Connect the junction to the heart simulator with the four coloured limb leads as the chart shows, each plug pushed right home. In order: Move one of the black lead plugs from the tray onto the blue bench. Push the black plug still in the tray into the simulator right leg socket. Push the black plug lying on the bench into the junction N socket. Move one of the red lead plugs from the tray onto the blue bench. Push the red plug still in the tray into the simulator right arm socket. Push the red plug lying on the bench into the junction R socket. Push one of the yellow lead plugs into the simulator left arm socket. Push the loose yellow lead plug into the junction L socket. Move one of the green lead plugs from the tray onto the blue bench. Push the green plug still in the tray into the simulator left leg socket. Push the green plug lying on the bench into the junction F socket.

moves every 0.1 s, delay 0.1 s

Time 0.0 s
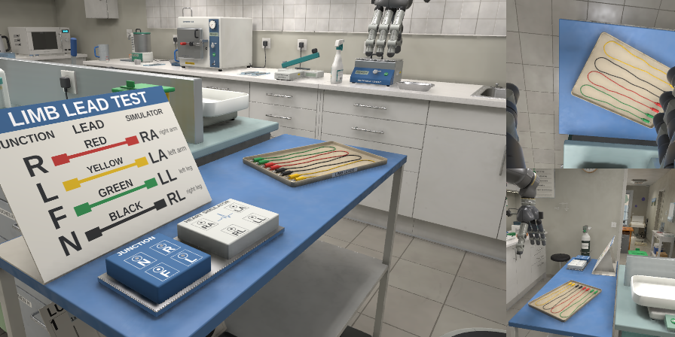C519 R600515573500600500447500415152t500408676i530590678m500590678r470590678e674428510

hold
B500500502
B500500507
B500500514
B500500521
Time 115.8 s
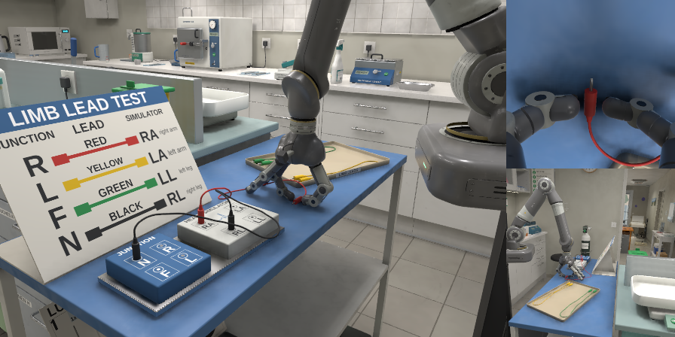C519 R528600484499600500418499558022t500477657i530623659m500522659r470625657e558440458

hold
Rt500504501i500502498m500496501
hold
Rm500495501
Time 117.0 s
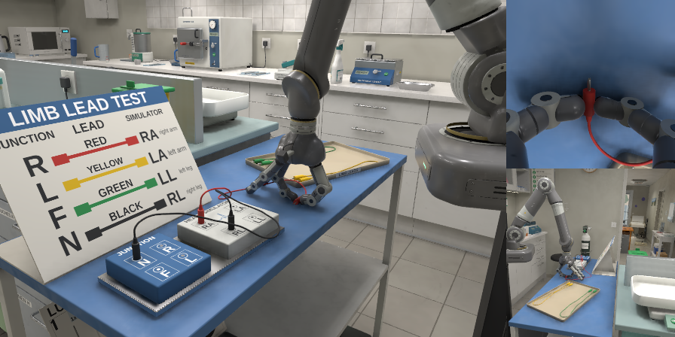C519 R528600484499600500418499558008t500482657i530621660m500513659r470624658e558440458

Rt500504499i500491507r500492506
Ri500491507r500492506
Rt500505498i500492506r500492506
Rm500493496r500492506
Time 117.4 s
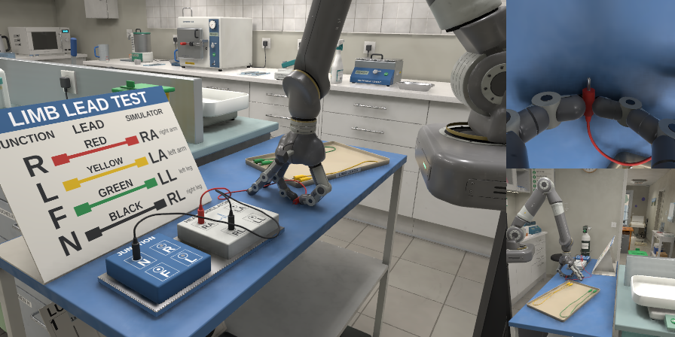C519 R528600485498600501418497558006t500483657i530616665m500512660r470616664e559440459

hold
Ri500493505r500492505
R502498499
R502490499r500492505
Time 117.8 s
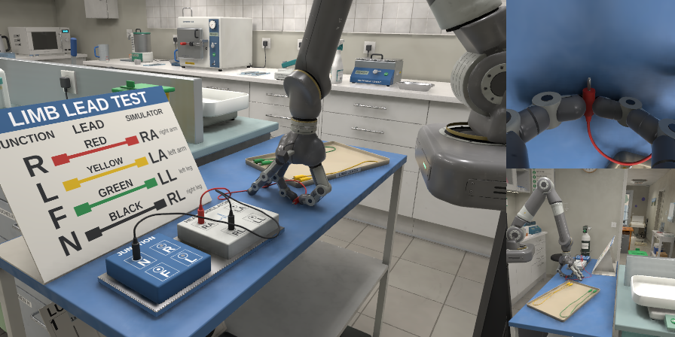C519 R528600485497600502418497558006t500483657i530614666m500512660r470613666e559440459

R500480498r500492505
R497470495r500492505
R491463487500500500500r500492505
R482461475501500501500
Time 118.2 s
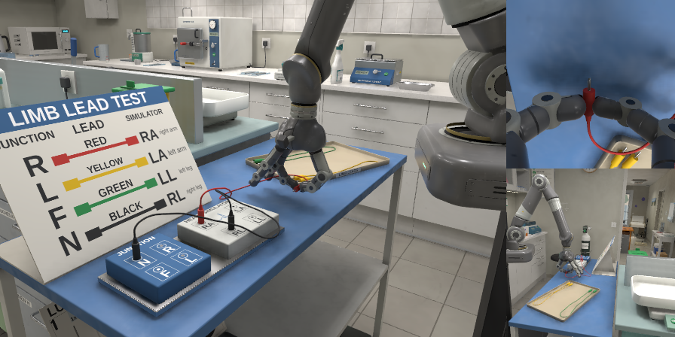C519 R528590483498600501418498558006t500483657i530609670m500512660r470603672e566435454

R476462465502500502500
R472465459502501502500
R470469455502501502500
R468473453502500503500
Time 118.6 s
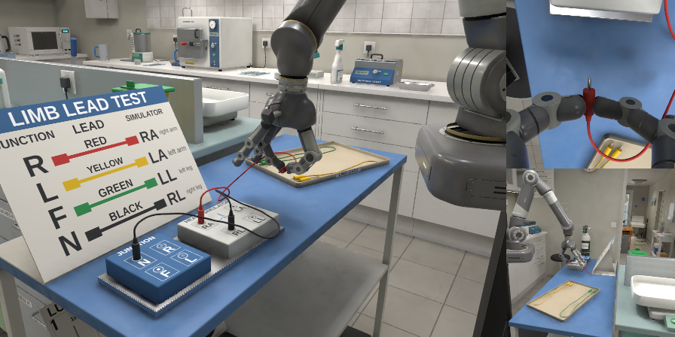C519 R518575470495600503419494558006t500483657i530609670m500512660r470599675e580429445

R467477452502500503500
R466481451502500503500
R466486451502500503500
R465489450502500504500
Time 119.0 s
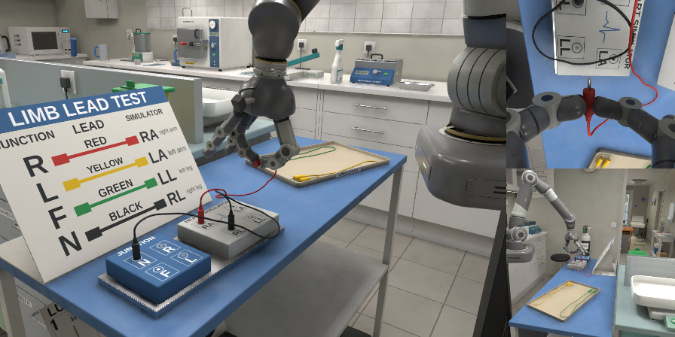C519 R502564446490599508420488558006t500483657i530608670m500512660r470599675e583429438

R465492450502500504500e485508474
R464495450502500504500
R464500449502500504500
R463505450503500504500
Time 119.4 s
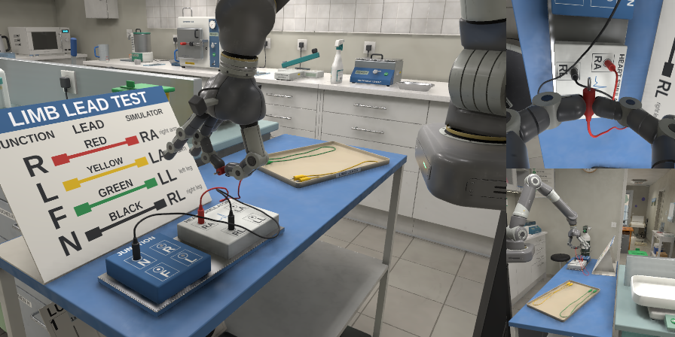C519 R486561423485598511421481558006t500483657i530608670m500512660r470599675e576432427

R464510452503500504500
R464515453502500505500
R464520456502500506500
R464526458503500506500
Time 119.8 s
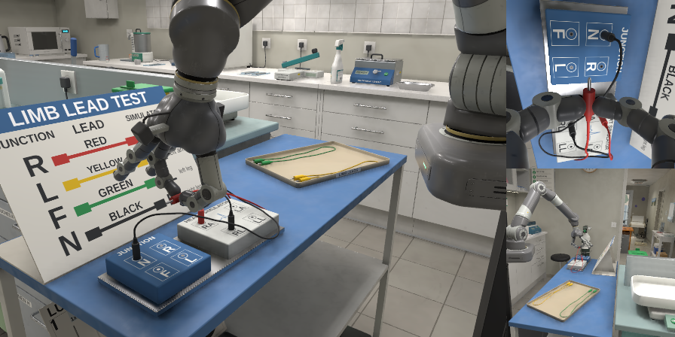C519 R472565405481597515422475558006t500483657i530608670m500512660r470599675e565442412

R467530463503500505500
R471532470502499504500
R477529482501499504500
R486522493
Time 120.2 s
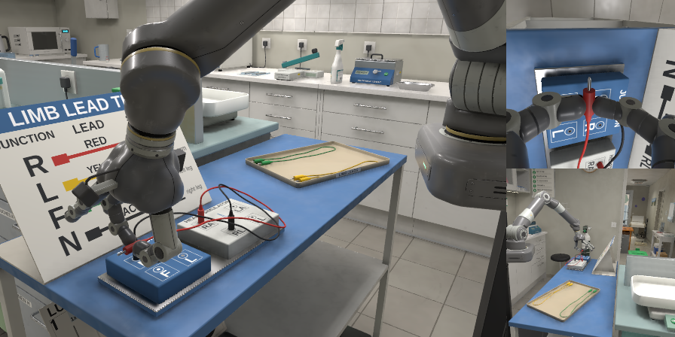C519 R456579387475595520424467556006t500483657i530608670m500512660r470599675e554458398

R493513499
R498505502
hold
hold
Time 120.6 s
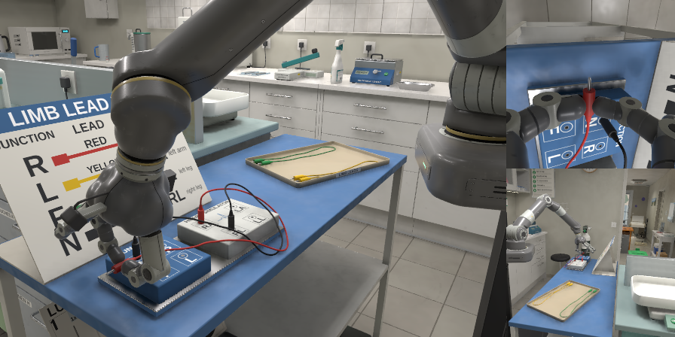C519 R453584386473594520425466556006t500483657i530608670m500512660r470599675e550464395

hold
R498506503
R497512505
R496514505
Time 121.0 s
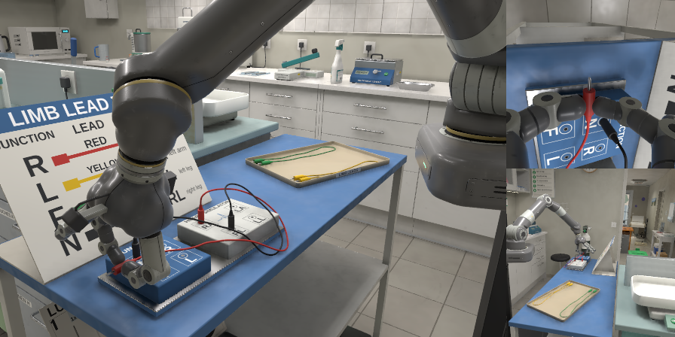C519 R453586387473594520425466556006t500483657i530608670m500512660r470599675e550464395

R496511504
R497510504
R497510503
R498509502
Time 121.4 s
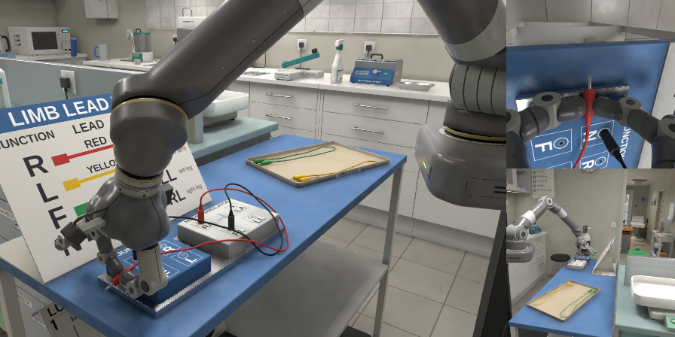C519 R451591388473594520425466556005t500483657i530608670m500512659r470599675e547467395

R499506502
hold
hold
hold
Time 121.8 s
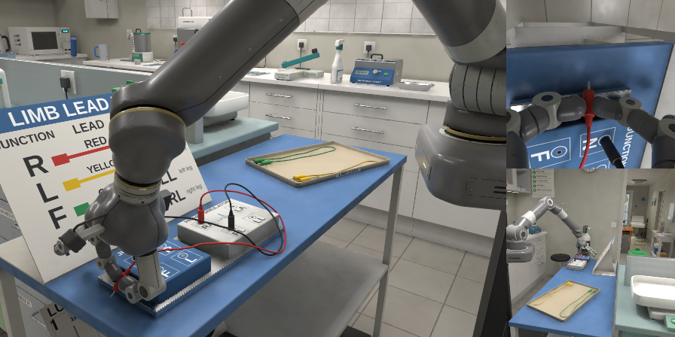C519 R451593388473594520425466556005t500483657i530608670m500512659r470599675e546469395

Rt500508496i500501499m500487493r500502498
Rt500513493i500502499m500480488
Rt500514492i500499500m500478486r500500499
Ri500497502r500496502
R500498499i500496502
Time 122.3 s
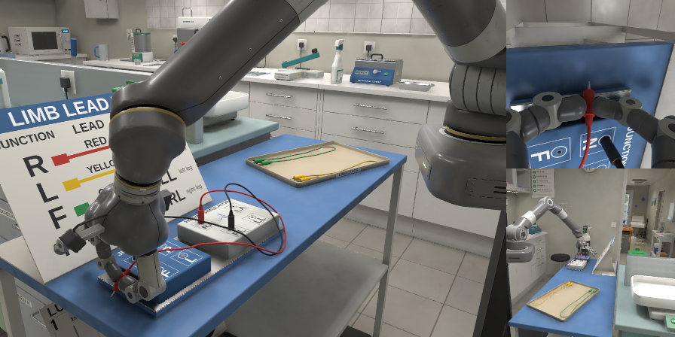C519 R451593388473594520425466556005t500484657i530609670m500512660r470600674e546469394

R500494496t500514492i500495503r500496502
R502486494
R505476493i500496502
R507472496502499498500
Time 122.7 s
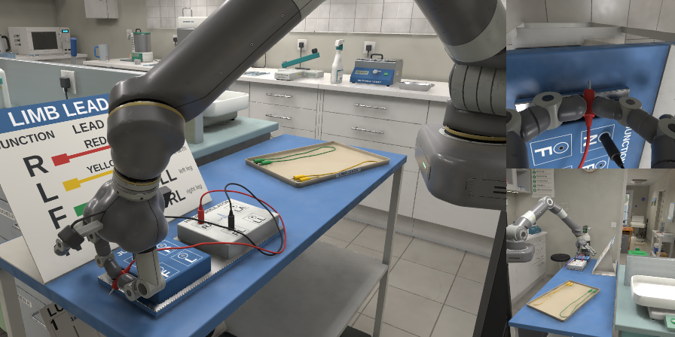C519 R451590387473594520425466556005t500484657i530603673m500512660r470595676e547467394

R508474502504497494500
R508477511507494488500i500497501
R511478521512491482500
R512479530515488479500i500497501
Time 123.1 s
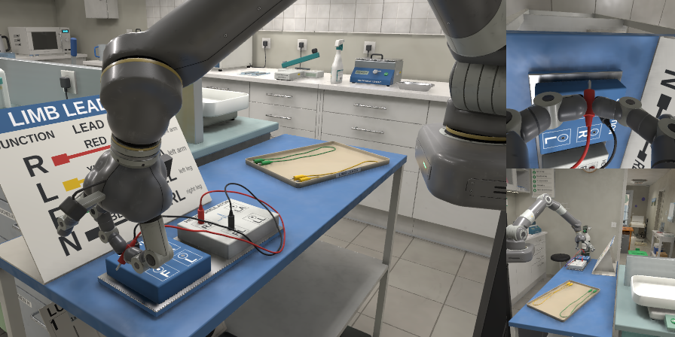C519 R455579388480595524419470550005t500484657i530600674m500512660r470595676e550463397

R512480534518487478500i500496501
R510485535519488480500
R508492531518490483500
R505501525514492488500
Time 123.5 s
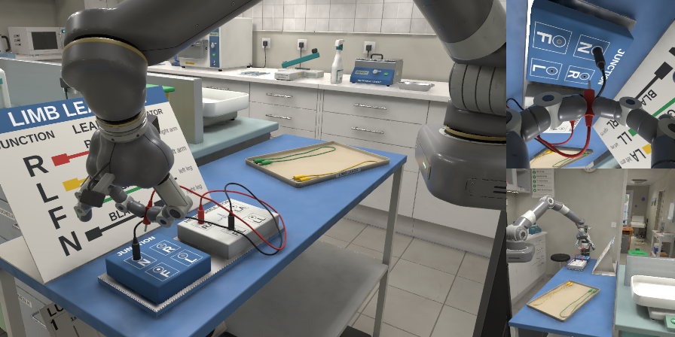C519 R460570402501589546405487528005t500484658i530595676m500512660r470595676e545467397

R503509516509495492500
R502516508505498496500
R500521503
R500521501501500499500
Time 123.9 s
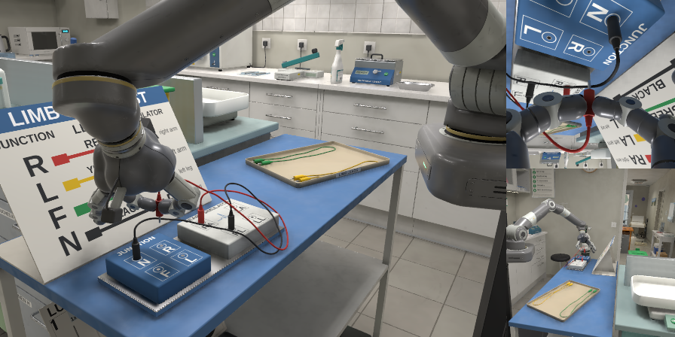C519 R462573410508581558402496519005t500484658i530594676m500512660r470595676e542473395

R500518501
R501512500
R501505500t500515491m500477485
R500501500
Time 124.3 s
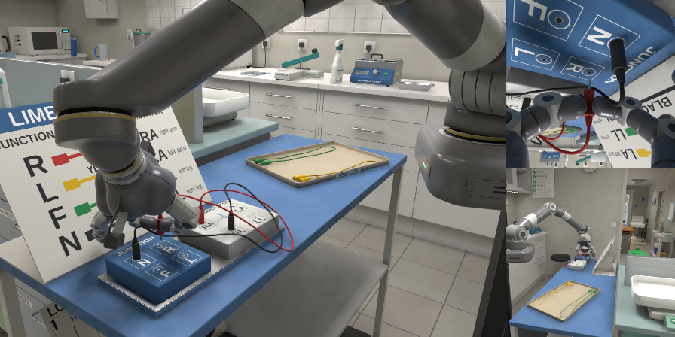C519 R462581410508580559402496519005t500484658i530594676m500512660r470595676e540478394

hold
hold
R500501500
R500503499
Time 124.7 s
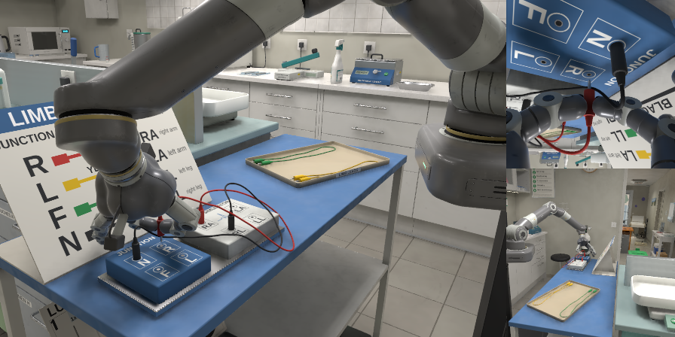C519 R462581410508580559402496519005t500484658i530594676m500512660r470595676e540478394

R500505499
R500506500
R500506500
R500505500
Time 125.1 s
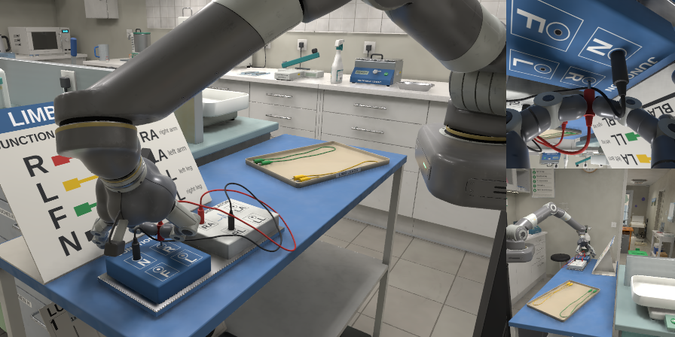C519 R462583410508580559402496519005t500484658i530594676m500512660r470595676e539479393

hold
hold
hold
R500505500
R500507500
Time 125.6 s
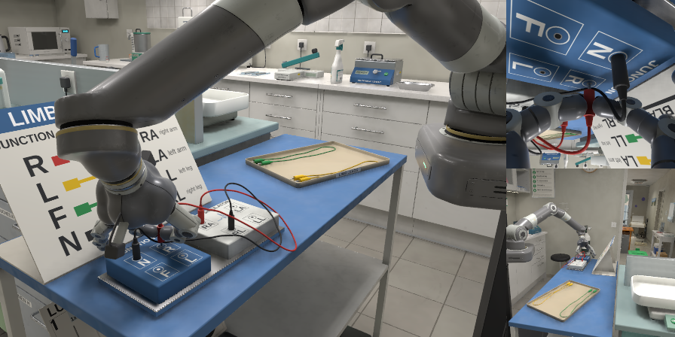C519 R462584410508580559402496519005t500484658i530594676m500512660r470595676e539480393

R500508501
R500509500
R500511500
R500512501
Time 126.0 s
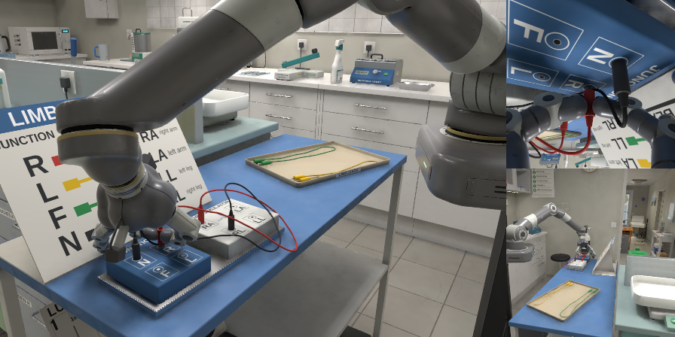C519 R462585410508580559402496519005t500484657i530594676m500512660r470595676e538481393

hold
hold
hold
hold
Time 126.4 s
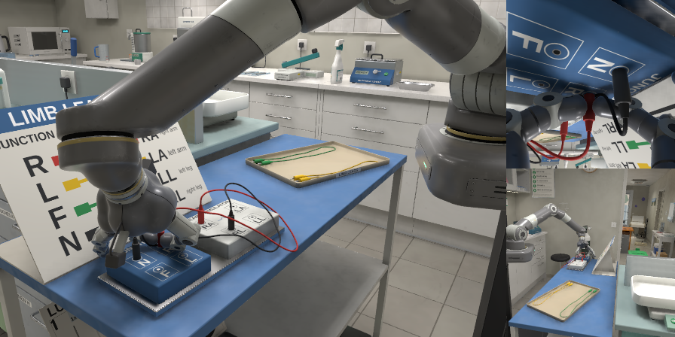C519 R462587410508581559402496519005t500484657i530594676m500512660r470595676e538482393

hold
hold
R500504502
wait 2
R500503502m500476485
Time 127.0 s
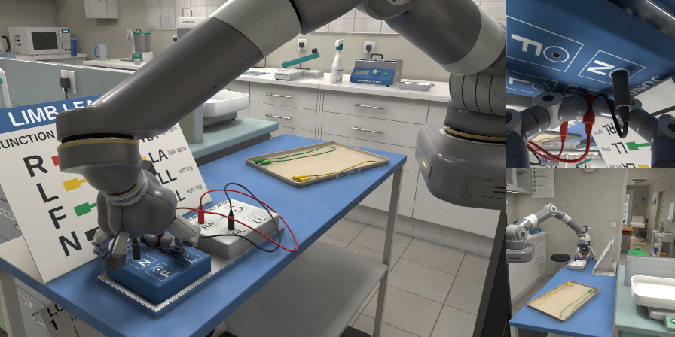C519 R462588410508581559402496519005t500484658i530594676m500512660r470595676e538482393

R500500502t500512493i500504499m500480488r500503499
R500497502t500503497i500516492m500493494r500515492
R500497502t500494500i500523487m500507499r500517491
Rt500491501i500520487m500511500r500519488
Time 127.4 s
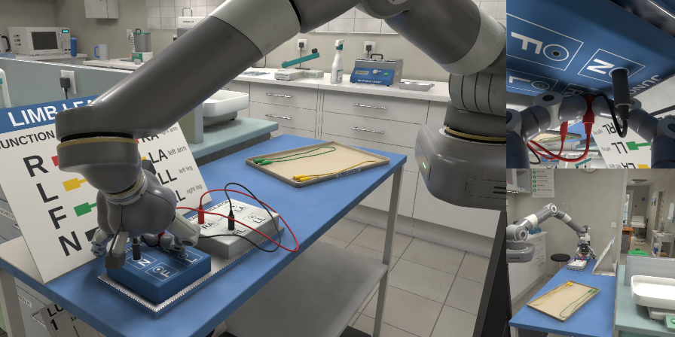C519 R462587410508581559402496519005t500484658i530604672m500512660r470604672e538482393

Rt500490501i500515489m500513501r500515489
Rt500494500i500509492m500510501r500510491
R500500500t500498500m500503501r500507494
Rm500499500
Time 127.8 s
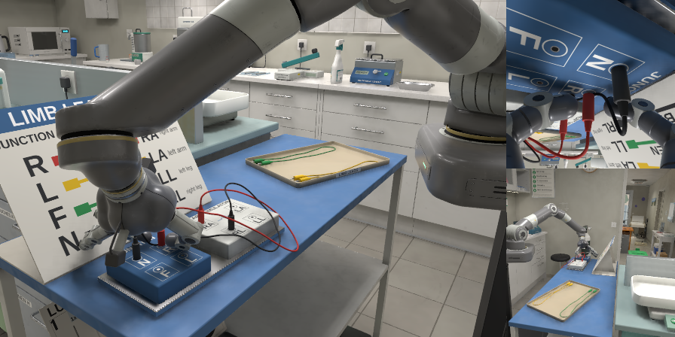C519 R462587410508580559402496519026t500475658i530623658m500524660r470621660e538481393

Ri500501499m500498500r500503498
hold
Rt500505500m500496500
Rm500495500
Rm500495500
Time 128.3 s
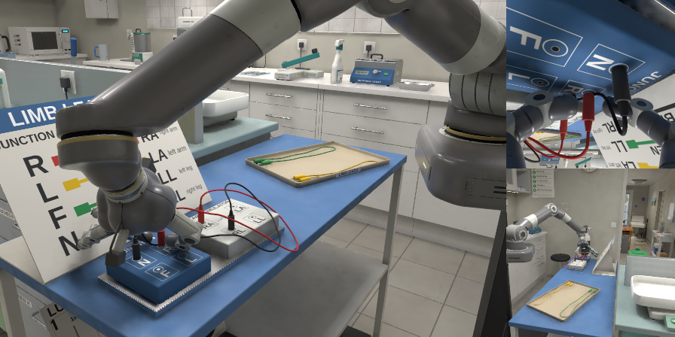C519 R462587410508580559402496519023t500476658i530625657m500522660r470624658e538481393

Rt500503500m500495500
Rt500503500m500495500
Rt500503500m500495500
Rt500504500m500495500
